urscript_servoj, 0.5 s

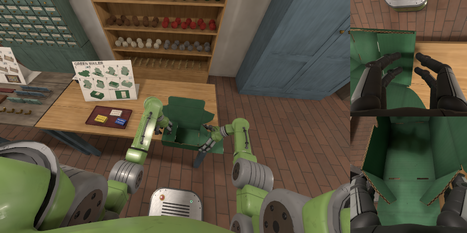R joints 13 -12 75 9 74 -103 11, 480 -119 34, 0 68 -73, 100 -1 -1, 126, tips 18 -86 139, 18 87 138, -18 84 140, -18 -85 140. L joints -6 -20 65 58 52 -125 -40, 480 119 92, 3 -14 -99, 4 99 -14, 30, tips 19 22 147, 18 -24 148, -18 -21 147, -18 22 147. Torso joints 752. Base. Camera 104 8 808, 56 7 -82, 12 -99 0
servoj([0.2266, -0.2072, 1.3059, 0.1496, 1.2887, -1.7902, 0.1948]) # right
rq_move(0) # right
set_thumb([0.018, -0.086, 0.139]) # right
set_index([0.018, 0.087, 0.138]) # right
set_middle([-0.018, 0.084, 0.140]) # right
set_ring([-0.018, -0.085, 0.140]) # right
servoj([-0.1082, -0.3506, 1.1336, 1.0180, 0.9036, -2.1744, -0.7061]) # left
rq_move(195) # left
set_thumb([0.019, 0.022, 0.147]) # left
set_index([0.018, -0.024, 0.148]) # left
set_middle([-0.018, -0.021, 0.147]) # left
set_ring([-0.018, 0.022, 0.147]) # left
set_torso([0.752])
set_base([0.000, 0.000, 0.0000])

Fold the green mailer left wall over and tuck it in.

servoj([0.2266, -0.2073, 1.3056, 0.1499, 1.2885, -1.7897, 0.1934]) # right
set_thumb([0.018, -0.085, 0.140]) # right
set_index([0.018, 0.084, 0.141]) # right
set_middle([-0.018, 0.085, 0.139]) # right
set_ring([-0.018, -0.086, 0.139]) # right
servoj([0.0507, -0.3347, 1.1168, 0.9485, 1.1583, -2.1729, -0.8343]) # left
rq_move(199) # left
set_index([0.018, -0.022, 0.147]) # left
set_ring([-0.018, 0.021, 0.147]) # left
